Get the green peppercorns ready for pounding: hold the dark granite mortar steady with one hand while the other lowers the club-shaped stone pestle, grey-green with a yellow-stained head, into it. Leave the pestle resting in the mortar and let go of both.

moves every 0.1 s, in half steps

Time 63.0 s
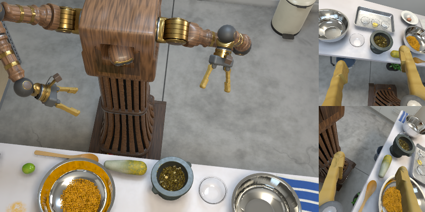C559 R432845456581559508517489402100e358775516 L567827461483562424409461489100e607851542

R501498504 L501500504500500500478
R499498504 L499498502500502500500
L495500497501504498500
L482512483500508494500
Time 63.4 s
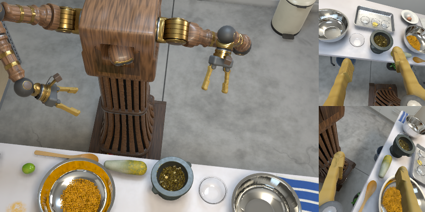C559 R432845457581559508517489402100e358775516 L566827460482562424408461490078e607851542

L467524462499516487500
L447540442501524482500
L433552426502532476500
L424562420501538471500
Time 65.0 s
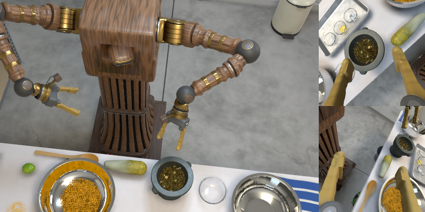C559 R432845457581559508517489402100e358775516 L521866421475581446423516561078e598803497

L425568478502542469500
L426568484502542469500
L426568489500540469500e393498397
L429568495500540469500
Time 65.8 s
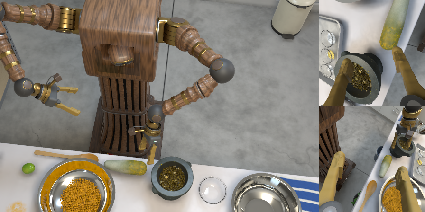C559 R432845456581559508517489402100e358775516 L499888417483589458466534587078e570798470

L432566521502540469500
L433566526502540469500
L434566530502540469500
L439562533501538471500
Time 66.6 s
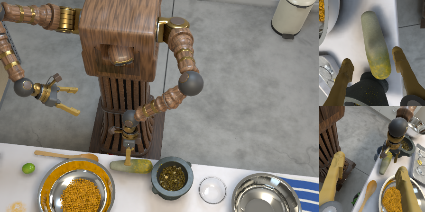C559 R432845456581559508517489402100e358775516 L481906424495593465509536593078e541803459

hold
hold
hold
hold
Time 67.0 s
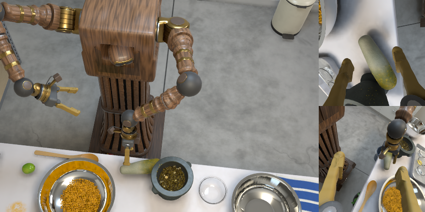C559 R432845457581559508517489402100e358775516 L481906424495593465511536593078e540804459

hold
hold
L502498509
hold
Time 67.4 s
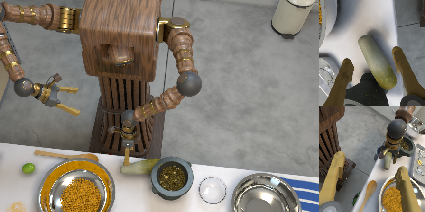C559 R432845456581559508517489402100e358775516 L481906425495593465511536593078e540804459

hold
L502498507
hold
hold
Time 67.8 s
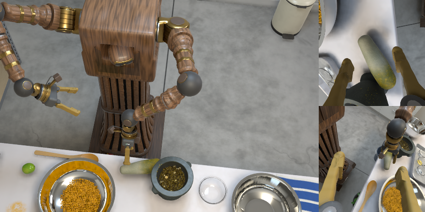C559 R432845456581559508517489402100e358775516 L481906425495593465511536593078e540804459

L507498504500496500500
L515498504500492500500
L537498502500480500500
L560498501500470500500
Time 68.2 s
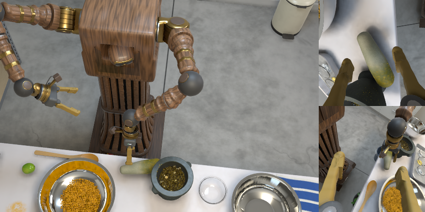C559 R432845456581559508517489402100e358775516 L484906425497593464505536593078e541803459

L576498502500464500500
L581498501500466500500
L564498503500474500500
L545498502
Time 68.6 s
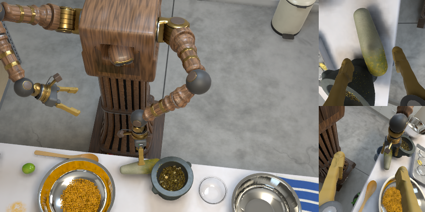C559 R432845457581559508517489402100e358775516 L495906424503593464489536593078e548803461

hold
hold
hold
hold
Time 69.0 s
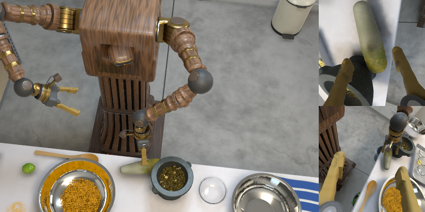C559 R432845457581559508517489402100e358775516 L497906424504593465487536593078e550802461

hold
L501506502
L502516499
L503542490
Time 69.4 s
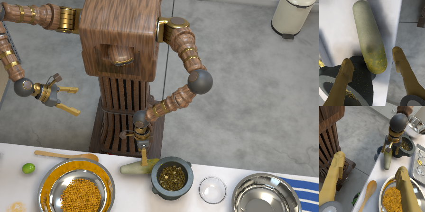C559 R432845457581559508517489402100e358775516 L497907424504593465487536593078e550803461

L503564480
L505584474
L505586472e470586482
L506570479e479578486
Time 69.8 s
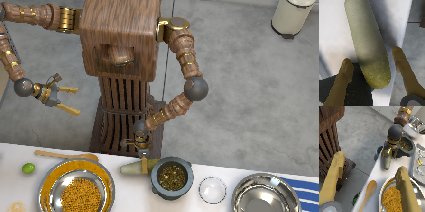C559 R432845456581559508517489402100e358775516 L498919419504594465487535593078e547812459

L504548486e482558491
hold
hold
hold
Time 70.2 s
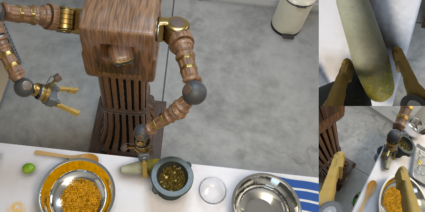C559 R432845457581559508517489402100e358775516 L498924417504593465487536593078e546817458

hold
hold
R499498504500500500460 L501500504500500500460
R499498504500500500460 L501500504500500500460
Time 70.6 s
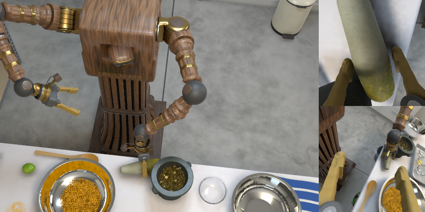C559 R432845457581559508517489402093e358775516 L498924417503593465487536593069e546817458

R501498504500500500460 L503500505500500500460
R501500504500500500469 L503498505500500500460
L503498505501500498490
L503498505501500498490
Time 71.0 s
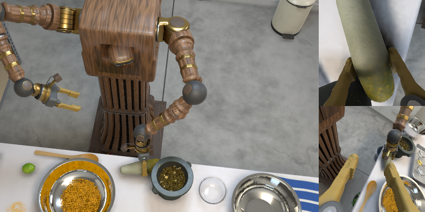C559 R432845456581559508518489402054e358775516 L498924417503594465487535593061e546817458

R499498504 L503498505501500498490
hold
Re501522471
Re484540475
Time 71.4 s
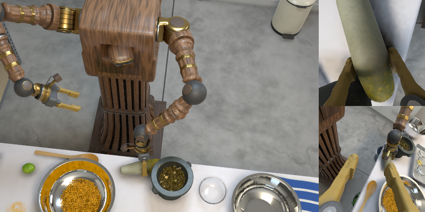C559 R432845457581559508518489402054e358775516 L498924417503594465487535593061e546817458

Re469560475
Re463572476
Re463578476
Re467578475
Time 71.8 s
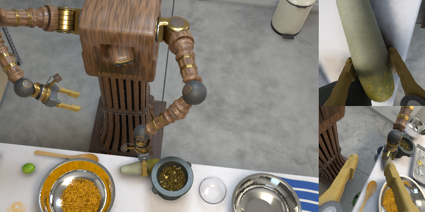C559 R432845457581559508518489402054e351784516 L498924417503594465487535593061e546817458

Re472580474
Re476580473
Re481578472
Re484576473
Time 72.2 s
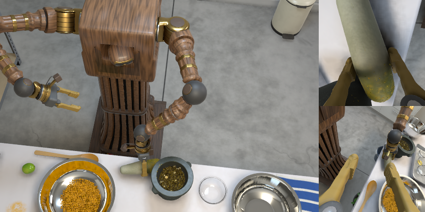C559 R432845456581559508518489402054e345796517 L498924417503594465488535593061e546817458

Re489576472
Re493572473
Re498572470
Re502568469
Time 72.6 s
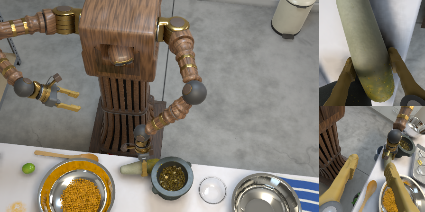C559 R432845457581559508518489402054e342807516 L498924417503594465488535593061e546817458

Re504566470
Re506566471
Re508564471
Re511568468
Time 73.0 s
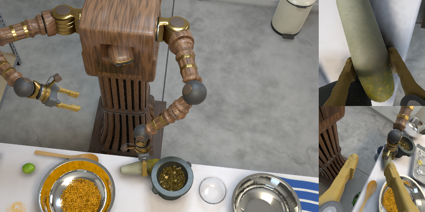C559 R432845457581559508518489402054e341816515 L498924417503594465488535593061e546817458

R504500501498500501500 L502496507
R508504500 L502490509
R527512493492502506500e522518456 L500470516
R549524486489504510500 L497446528
